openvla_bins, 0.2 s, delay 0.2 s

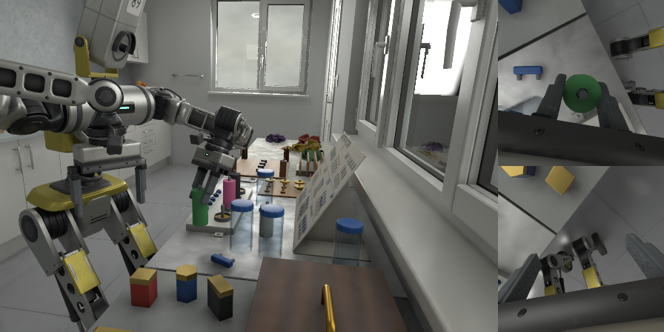R -270 74 664, -3 97 24, -72 15 -67, 110. L -125 78 851, -34 94 -6, -65 -19 73, 39. Base. Camera 420, 3 -97 -24

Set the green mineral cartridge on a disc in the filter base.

128 128 128 128 128 128 255 140 111 157 128 115 126 66 128 128 128
